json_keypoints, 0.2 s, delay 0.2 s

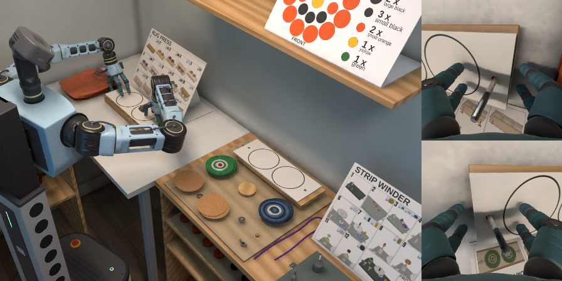R 522 -101 55, 10 27 -96, 24 93 28, 82, tips 19 -49 131, 19 49 131, -19 49 131, -19 -49 131. L 600 188 49, -6 -33 -94, 25 91 -33, 81, tips 19 49 131, 19 -49 131, -19 -49 131, -19 49 131. Base. Camera -671 -1247 1257, 63 45 -63, 59 -81 1
{"right": {"points": [510.5, -133.6, 169.9, 509.9, -148.6, 40.5, 533.9, -54.2, 69.3], "thumb": [18.8, -49.0, 131.1], "index": [18.6, 48.7, 131.4], "middle": [-18.6, 48.7, 131.3], "ring": [-18.6, -48.8, 131.5]}, "left": {"points": [606.4, 227.5, 162.4, 612.2, 234.1, 32.4, 587.2, 141.9, 66.1], "thumb": [18.5, 48.7, 131.2], "index": [18.6, -48.8, 131.2], "middle": [-18.6, -49.0, 131.2], "ring": [-18.6, 49.1, 130.7]}, "base": [0.0, 0.0, 0.000]}

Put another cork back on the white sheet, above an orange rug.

{"right": {"points": [495.3, -158.5, 247.9, 486.0, -184.8, 115.5, 527.5, -71.8, 149.1], "thumb": [18.8, -64.0, 132.1], "index": [18.6, 65.7, 131.4], "middle": [-18.6, 65.8, 131.3], "ring": [-18.6, -65.8, 131.5]}, "left": {"points": [570.0, 224.1, 247.2, 575.4, 229.9, 117.6, 554.2, 138.9, 150.6], "thumb": [18.5, 48.3, 131.2], "index": [18.6, -46.8, 131.2], "middle": [-18.6, -47.0, 131.2], "ring": [-18.6, 46.1, 130.7]}}
